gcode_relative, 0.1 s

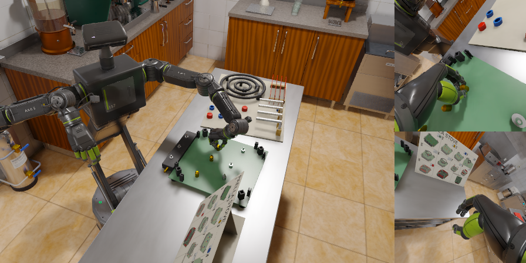R 440 -289 1165, 0 0 -100, 100 0 0, 28, tips 16 25 124, 24 69 125, 7 69 125, -10 41 66, -22 39 60. L 516 272 949, -1 -1 -100, 99 13 -1, 6, tips 17 -34 124, 25 -58 126, 5 -52 124, -10 -43 56, -22 -42 51. Base. Camera 1245 -494 1948, -57 49 -65, 63 77 3

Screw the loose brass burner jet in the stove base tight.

T1 G91 G1 X0.0 Y0.0 Z0.0 A0.0 B0.0 C0.0 S27.9
T2 G91 G1 X0.0 Y0.3 Z0.2 A-0.1 B-0.1 C1.4 S0.0
T2 M100 (thumb) 2.0 7.2 2.1
T2 M100 (index) 0.8 -5.4 1.5
T2 M100 (middle) -0.3 -1.9 0.6
